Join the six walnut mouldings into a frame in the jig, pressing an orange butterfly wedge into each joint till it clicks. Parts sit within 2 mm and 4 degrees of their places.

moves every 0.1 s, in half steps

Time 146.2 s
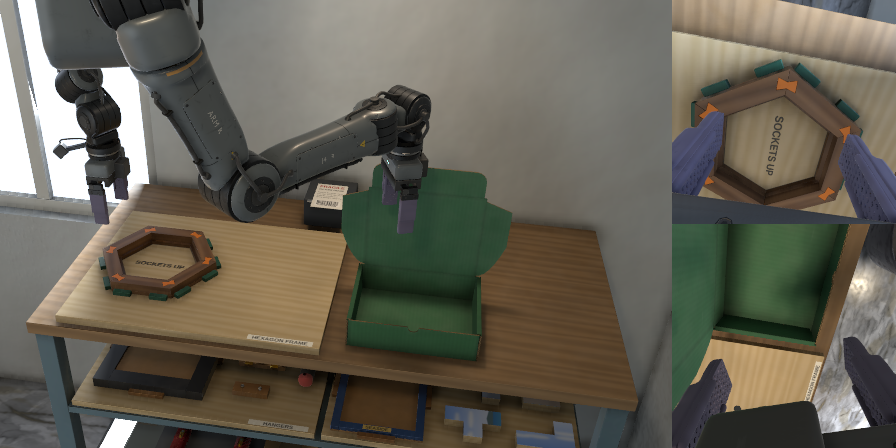C534 R535700556500600500522500403094e471649493 L387728600500600500515500599094e360599643

hold
L500500500
hold
hold
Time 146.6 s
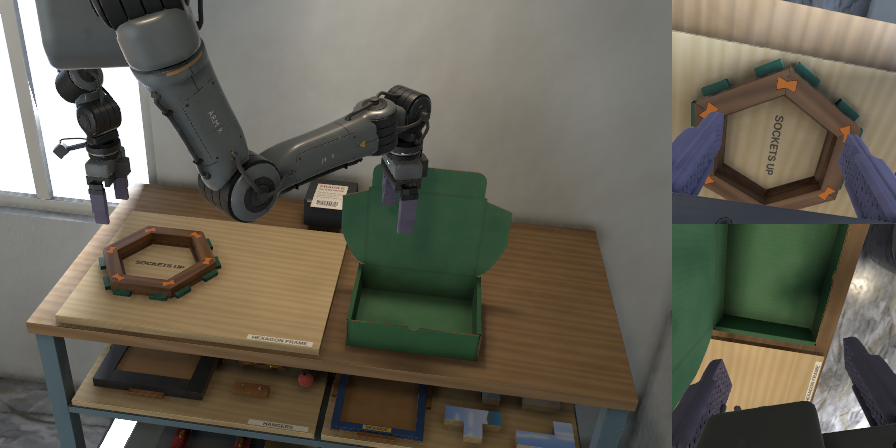C534 R535700556500600500522500403094e471649493 L387728600500600500515500599094e360599643

hold
hold
hold
hold
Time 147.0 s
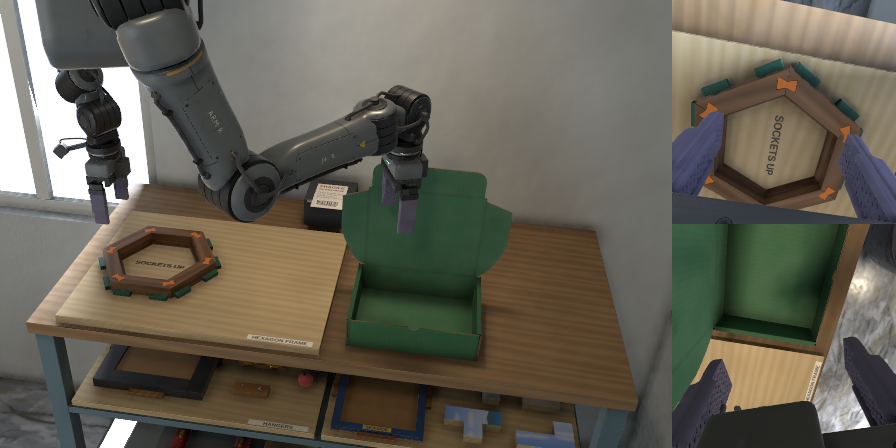C534 R535700556500600500522500403094e471649493 L387728600500600500515500599094e360599643

done
